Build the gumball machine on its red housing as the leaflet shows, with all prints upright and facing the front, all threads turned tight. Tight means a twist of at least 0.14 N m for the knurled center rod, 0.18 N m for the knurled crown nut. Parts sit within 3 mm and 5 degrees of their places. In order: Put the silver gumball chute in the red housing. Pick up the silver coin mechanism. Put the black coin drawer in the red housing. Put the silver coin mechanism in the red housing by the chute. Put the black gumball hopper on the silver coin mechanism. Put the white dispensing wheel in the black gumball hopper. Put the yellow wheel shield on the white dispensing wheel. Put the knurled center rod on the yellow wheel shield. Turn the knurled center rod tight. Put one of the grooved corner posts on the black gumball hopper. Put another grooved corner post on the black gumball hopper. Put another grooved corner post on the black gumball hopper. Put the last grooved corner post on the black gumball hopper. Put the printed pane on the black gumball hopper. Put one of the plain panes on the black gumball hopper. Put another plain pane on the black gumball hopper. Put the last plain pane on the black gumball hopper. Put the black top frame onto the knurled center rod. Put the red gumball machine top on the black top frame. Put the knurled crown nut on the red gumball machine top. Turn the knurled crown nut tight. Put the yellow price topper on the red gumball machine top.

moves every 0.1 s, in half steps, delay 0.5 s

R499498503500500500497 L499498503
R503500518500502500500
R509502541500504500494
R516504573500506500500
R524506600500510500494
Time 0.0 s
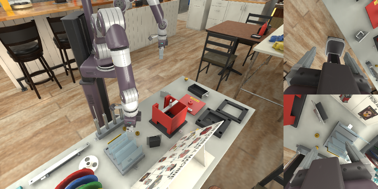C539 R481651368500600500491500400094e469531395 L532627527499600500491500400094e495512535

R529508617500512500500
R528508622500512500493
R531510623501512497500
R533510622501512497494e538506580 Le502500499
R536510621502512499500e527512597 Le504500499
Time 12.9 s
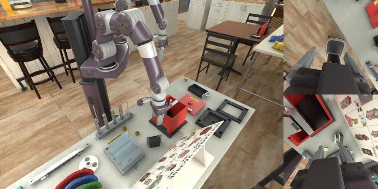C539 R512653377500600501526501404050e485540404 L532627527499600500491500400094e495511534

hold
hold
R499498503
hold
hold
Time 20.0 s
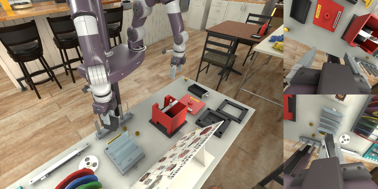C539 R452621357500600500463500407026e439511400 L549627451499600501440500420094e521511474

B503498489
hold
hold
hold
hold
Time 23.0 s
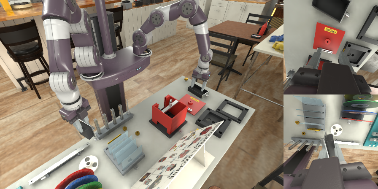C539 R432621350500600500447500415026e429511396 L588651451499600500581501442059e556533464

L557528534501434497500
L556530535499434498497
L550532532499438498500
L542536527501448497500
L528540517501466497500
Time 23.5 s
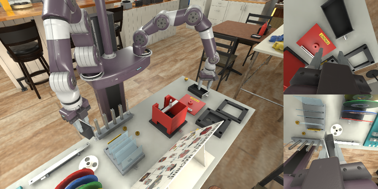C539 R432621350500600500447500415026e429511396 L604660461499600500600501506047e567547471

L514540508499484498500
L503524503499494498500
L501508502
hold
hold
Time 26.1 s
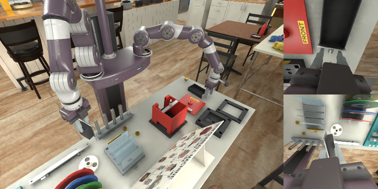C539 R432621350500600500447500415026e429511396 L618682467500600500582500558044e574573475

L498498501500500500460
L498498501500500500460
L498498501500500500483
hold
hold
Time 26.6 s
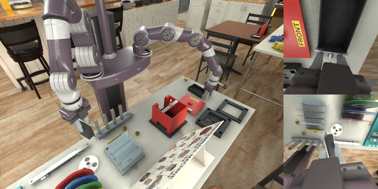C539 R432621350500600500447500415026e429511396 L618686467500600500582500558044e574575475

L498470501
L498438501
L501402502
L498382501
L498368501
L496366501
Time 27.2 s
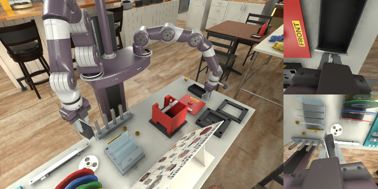C539 R432621351500600500447500415026e429511396 L618686467499600500582500558017e574575475

L496366500
L490368495501502502500
L468382478501510502500
L442402460501518502500
L416438440501526502500
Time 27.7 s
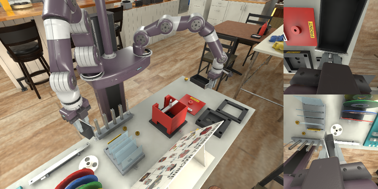C539 R432621351500600500447500415026e429511396 L618659467501600500581500558017e571554476

L401468428501532502500
L394488422501534502500
L393492420501534502500
L392494423499534503500
L392494423499534503500
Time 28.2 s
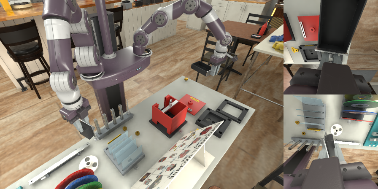C539 R432621351500600500447500415026e429511396 L608629459501600500588499548017e556527473

L392494423501534502500
L392494423501536502500
L392494421499536503500
L394494422500534504500
L394494422501534504500
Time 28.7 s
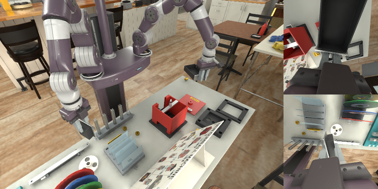C539 R432621350500600500447500415026e429511396 L584628440501600500597499523017e544520465

L392496423501534502500
L393496425498534501500
L393494425499534503500
L392494423499534503500
L392494423499534503500
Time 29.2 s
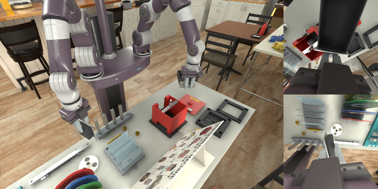C539 R432621350500600500447500415026e429511396 L557627419500600501600500492017e529516454

L394494422499536503500
L394494422499536503500
L393496425500534500500
L395496424498534501500
L397508425499534503500
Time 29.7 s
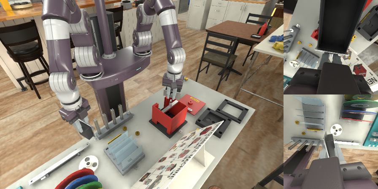C539 R432621350500600500447500415026e429511396 L527626396500600501592500460017e512518442

L404528431499532503500
L431566451498522501500
L457600469498514501500
L481622488
L495626498
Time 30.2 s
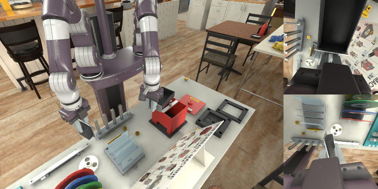C539 R432621350500600500447500415026e429511396 L501626375500600501575500434017e498526430

Re499502498 L501628504e496586461
L501622504
L500606504
L500586504
L501564504
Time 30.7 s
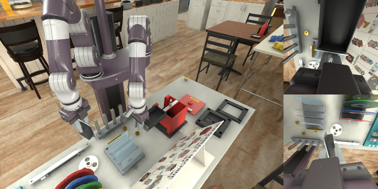C539 R432621350500600500447500415026e429511396 L490652367500600501567501425017e493547418

L501550504
L501526502
L501508502
hold
hold
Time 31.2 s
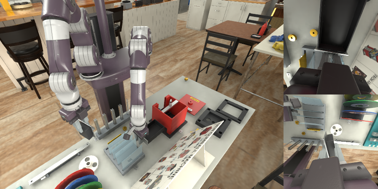C539 R432621350500600500447500415026e429511396 L490678368499600501567501426017e492567412

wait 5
L501498504
L502498506
hold
hold
hold
L512498504500496500500
L521500505498492501500
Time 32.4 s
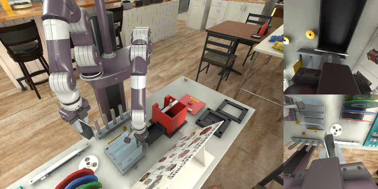C539 R432621350500600500447500415026e429511396 L490682368500600500567501426017e492570412

L524502506498492501500
L519500506500494500500
L515498505
L513498506
L512498508
L510498509
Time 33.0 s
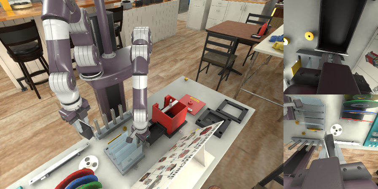C539 R432621350500600500447500415026e429511396 L493682368499600499569500428017e495570412

hold
L503496503498500501500
L501496502
hold
L500498504500502500500
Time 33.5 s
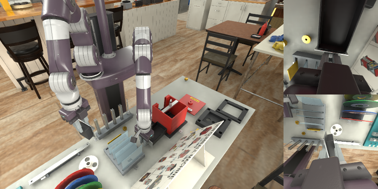C539 R432621350500600500447500415026e429511396 L497682369499600500571500429017e497570412

L501498515502506499500
L506500528502510499500
L520500537501508497500
L532500541
L541498540
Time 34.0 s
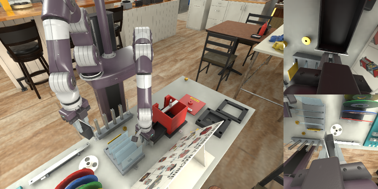C539 R432621350500600500447500415026e429511396 L497682370499600499571500430017e497569412

L543496542
L543496542
L540498539
L531498531
L524498523502500499500
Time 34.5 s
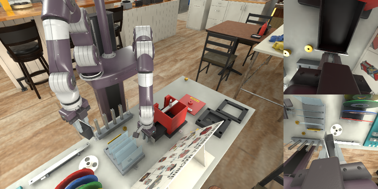C539 R432621350500600500447500415026e429511396 L502683377500600500567500426017e501565414

hold
L505498507
hold
hold
L499498503500500500513
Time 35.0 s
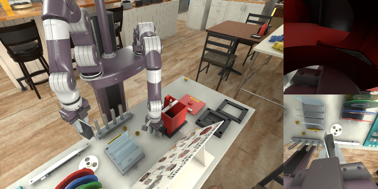C539 R432621350500600500447500415026e429511396 L511683386500600500567500426017e507562415

hold
hold
hold
L501498504501500497500
L508498510507500491500
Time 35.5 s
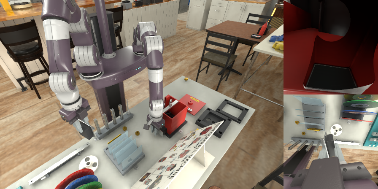C539 R432621350500600500447500415026e429511396 L512683387499600501567501426022e508562415

L514500516513500484500
L520500520518500479500
L523498521519500478500
L520498520519500478500
L520498518519500476500
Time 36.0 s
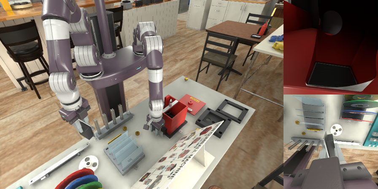C539 R432621350500600500447500415026e429511396 L513683388502600503567501426030e507562415

L517498517518500479500
L514498516515500482500
L512498515510500488500
L511498511505500492500
hold
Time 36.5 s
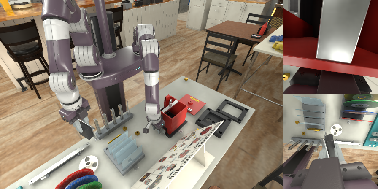C539 R432621350500600500447500415026e429511396 L518683392521596520567501426030e503566414

L505500509
hold
L503500509
L501496508
L491478499
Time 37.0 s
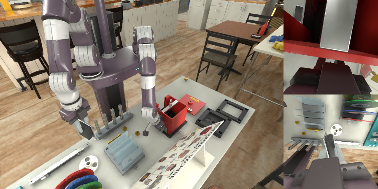C539 R432621350500600500447500415026e429511396 L521683394530592527567500426030e501570413

L480456486
L475428479
L477408485
L484398491
R504496505500498500500 L490394495
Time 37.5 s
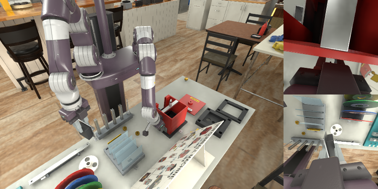C539 R432621350500600500447500415026e429511396 L521682394530591527567500426030e501569413

R522496519500492500500 L494394496503500501500
R546496536500484500500 L497394499
R570496555499474498500 L507398512499500503500
R588496570499466498500 L519406529497498503500
R599496578500460500500e535484530 L543430559495498508500e512458526
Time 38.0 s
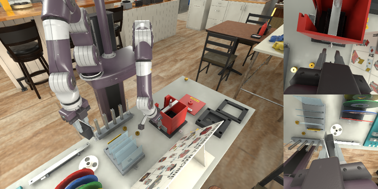C539 R432621350500600501447500415026e429511396 L515658390530591527567499426030e497551417

R603496581502458499500 L564460585493498511500
R605498582503458497500 L577482599490498512500
R605498582503460497500 L579492603488498513500
R605498582501460497500 L580498605490498512500
R605496581501458497500 L580500605490498512500
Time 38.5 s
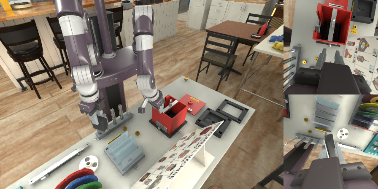C539 R450621364499600499469499405026e436509404 L519635394528593525567500426030e500531427

R605496581501458497500 L581500602490496512500
R605498581502460499500 L581500602490496512500
R605498581502460499500 L581500602489498511500
R605498582503458497500 L579500603489498511500
R603498581503458497500 L576498602487498511500
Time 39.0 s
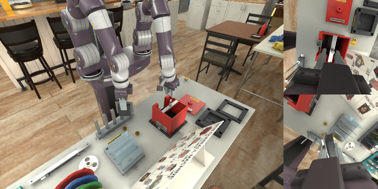C539 R478621384499600500506500400026e447508411 L539633420516598515568500427030e515518445

R602498579501460497500 L572498597487498511500
R599498576501462497500 L559498578492498507500
R590504571501464497500 L542498557
R569518553501472497500 L522498530
R545534535501480497500 L506498511502500499500
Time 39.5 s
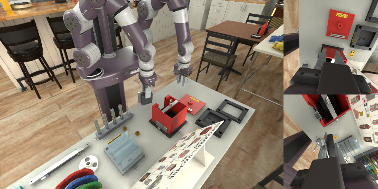C539 R503622403499600500539500408026e458511416 L557633443505600505570501429030e528514459

R521544516
R507542506
R499524503
R498506501
R498498501500498500500
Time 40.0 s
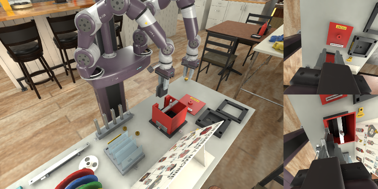C539 R526626420499600500565500424026e476520424 L569633458500600500571500429030e538514472

hold
R496498500500500500500
hold
hold
hold
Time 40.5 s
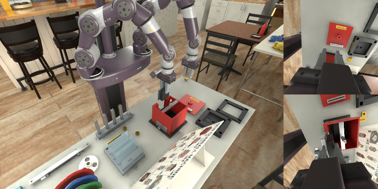C539 R527632421500600500567500425026e480524424 L569633458500600500571500429030e538514472

R498496501
hold
L495498498
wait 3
R494508500
R492518496
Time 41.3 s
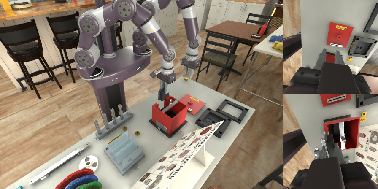C539 R527632421500600500566500425026e480524424 L569633458500600500571500429030e538514471

R492524496
R492520496
R495516498
R496514500
hold
hold
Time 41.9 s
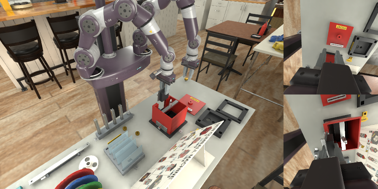C539 R527635420500600500567500425026e481526424 L569633458500600500571500429030e538514471

hold
hold
hold
hold
R495498498
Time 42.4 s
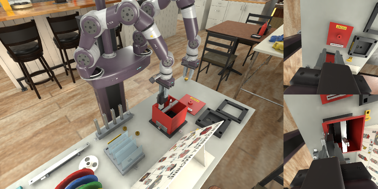C539 R526640420500600500567500425026e483528424 L569633458500600500571500429030e538514471

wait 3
R497518499
R497542499
R496556500
R496556500
R496548500
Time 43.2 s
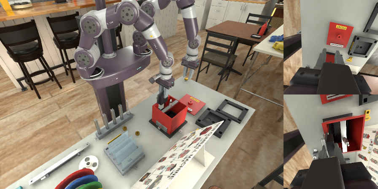C539 R526640420500600500566500425026e482528423 L569633458500600500571500429030e538514471

R496536500
R496526500
R496520500
R496510500
hold
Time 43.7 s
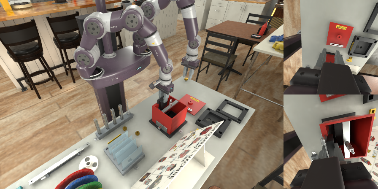C539 R526650420500600500566500425026e487535423 L569633458500600500571500429030e538514471

hold
R496502500500500500520
hold
hold
hold
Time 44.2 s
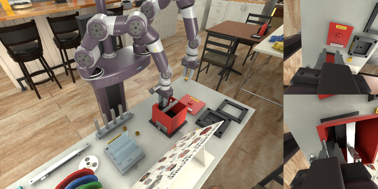C539 R526657420500600500566500425026e490540423 L569633458500600500571500429030e538514471

R498484501
R498458501
R498432501
R498410501
R497400499
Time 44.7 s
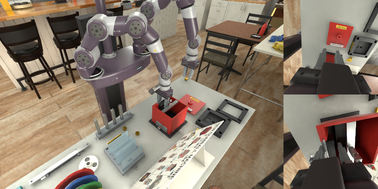C539 R526658420500600500566500425046e490541423 L569633458500600500571500429030e538514471

R499398498
R512408485
R530424461501498502500
R552458438501496502504
R566500420500496500500
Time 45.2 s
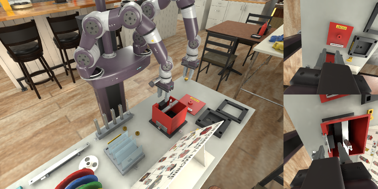C539 R526640420500600500566500425046e482528423 L569633458500600500571500429030e538514471

R574530411498496501500
R575542408
R562546421499496498500
R541548444
R524548466499498496503
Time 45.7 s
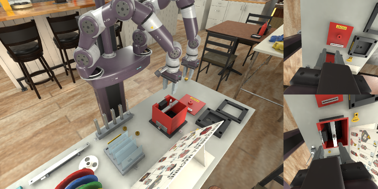C539 R536626408500600501568501427050e482526418 L569633458500600500571500429030e538514471

R511548483
R504536494
R499518498
hold
hold
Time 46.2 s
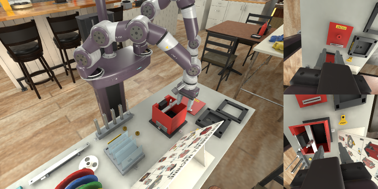C539 R550638391499600501570501428053e494544408 L569633458500600500571500429030e538514471

hold
hold
R498498501
hold
hold
hold
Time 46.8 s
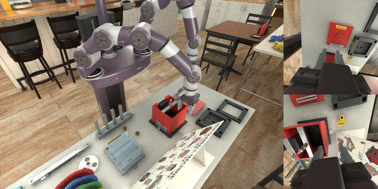C539 R551643390500600500570500429053e495547407 L569633458500600500571500429030e538514471

B501503500
B503513500
B505527500
B508540501
B510550501
B511557501
B512560501
B512560501
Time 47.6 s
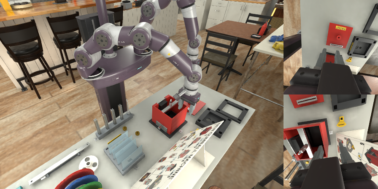C539 R554643392501600501570500429053e500547410 L572633460500600501571500429030e543514474

B511554501
B509546501
B507534501
B504521500
hold
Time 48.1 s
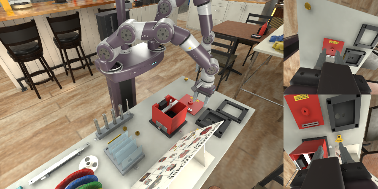C539 R581643409500600500570500429053e526547425 L599633476500600500571500430030e568514490

hold
hold
hold
hold
hold
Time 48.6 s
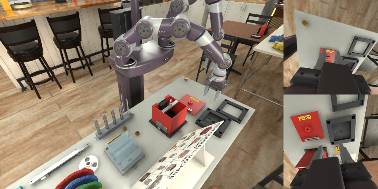C539 R595643417500600500570500429053e538547433 L613633485499600500571500430030e581514498

hold
hold
R496524500
R498554501
R498586501
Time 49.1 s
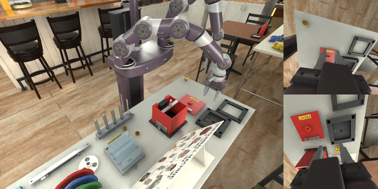C539 R595643417500600500570500429053e539547433 L612633485500600500571500430030e582514498

R500604500
R498602501
R496586501
R496566501
R496548500
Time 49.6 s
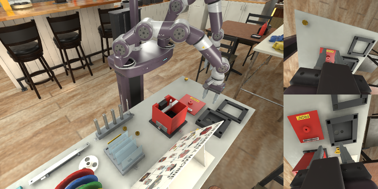C539 R595653417500600500570501429053e541555433 L612633485500600500571500430030e582514498

R497526499
R500508500
R498500501
hold
hold
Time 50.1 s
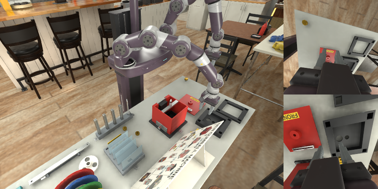C539 R595673417499600500570501429053e544570432 L612633484500600500571500430030e581514498

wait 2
R498514501
R500528500
R500532500
R500528500499498498500
R498526501
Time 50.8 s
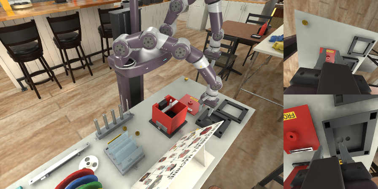C539 R595676417500600500570500429053e544573432 L612633484500600500571500430030e581514498

R496524501
R498514501
hold
hold
R497498499500500500460
